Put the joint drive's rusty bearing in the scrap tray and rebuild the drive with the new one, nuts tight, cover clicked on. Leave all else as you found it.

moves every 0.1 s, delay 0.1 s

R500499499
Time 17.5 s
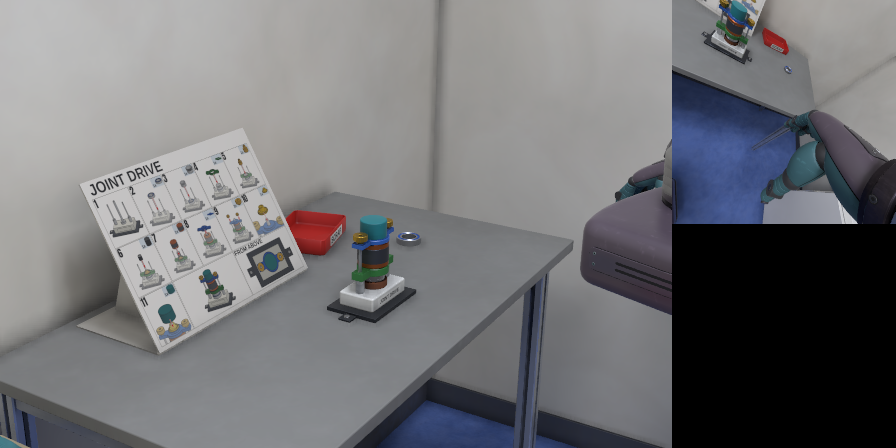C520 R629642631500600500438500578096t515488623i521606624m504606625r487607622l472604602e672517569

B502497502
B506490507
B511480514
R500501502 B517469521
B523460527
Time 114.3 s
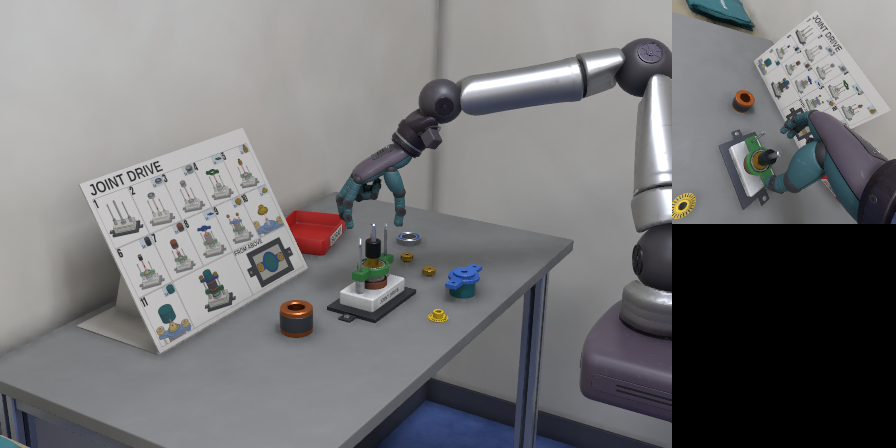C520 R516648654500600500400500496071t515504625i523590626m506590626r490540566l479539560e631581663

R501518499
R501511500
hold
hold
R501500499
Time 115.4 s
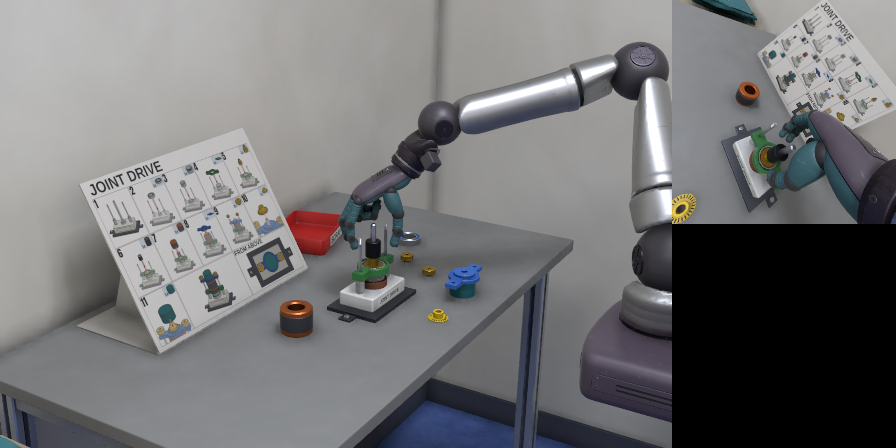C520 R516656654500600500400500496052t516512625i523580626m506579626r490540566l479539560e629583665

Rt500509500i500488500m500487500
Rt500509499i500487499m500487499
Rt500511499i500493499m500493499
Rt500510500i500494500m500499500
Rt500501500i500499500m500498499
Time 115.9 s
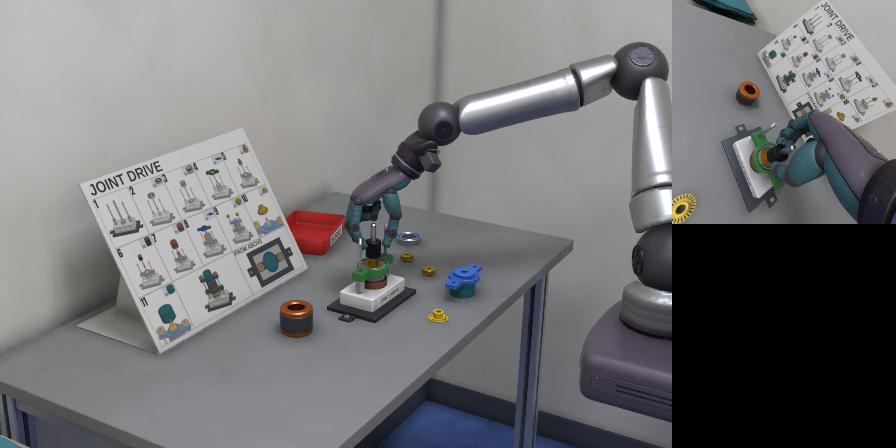C520 R516656654500600500400500496024t515526624i523565625m506564626r490540566l479539560e629583665

Rt501502499i500498499m500496498r500500498l500501498
Rr500500497l501500497
R501499499t501506498i499494499m500492498l501501497
R501494499t500506499m500493499r500500497l501501497
R501487499r500500497
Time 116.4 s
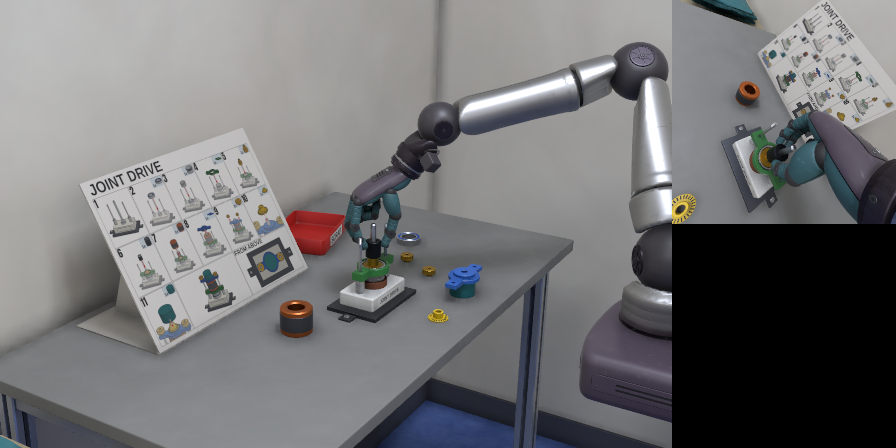C520 R516656654500600500400500496021t516527624i524563625m506563625r491540563l479540557e629583665

R501475499t500507499l500500498
R502465499t500509498m499493497r500500497l500500498
R502459499t500510497i500495498l500500498
R501459499t500506499i500497499m500494498r499501497l500501498
R501464494500499500500l500501498e502496496
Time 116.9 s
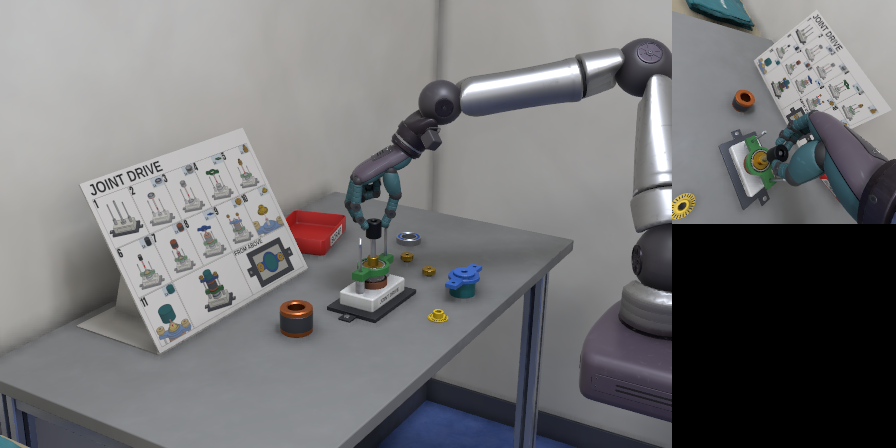C520 R516645654500600500400500496020t515528624i524563625m506563626r491540559l479540553e631581663

R500472486500497500500
R498485471500495500500t500507498m500495498r500501499l500501499
R497497458500492500500
R495508445500490500500t500509498r500502499
R495515440500488500500i499497499m500494497
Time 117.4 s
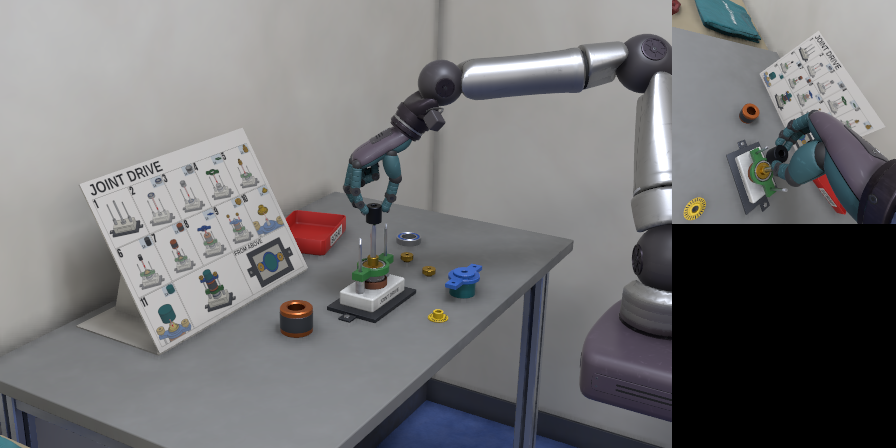C520 R515637644500600500401500490021t515526624i524562625m507562626r490542557l478542551e630579660

R495525440500488500500t501511497i499496499e477499497
R496533443500489500500m499493497e475502499
R497544452499491500500e473503499
R498551461499493500500t500510498e472503498
R499555473499495500500e473504498
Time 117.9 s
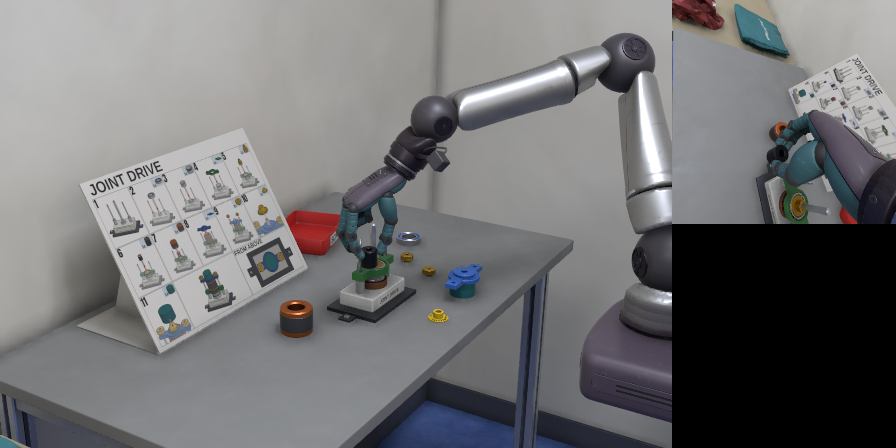C520 R512650621501600500403501475020t515527624i523562625m506562626r490543556l478542551e621578659

R500554482500496501500e474504498
R501549489e477504498
R501543494
R501535497
R501528499
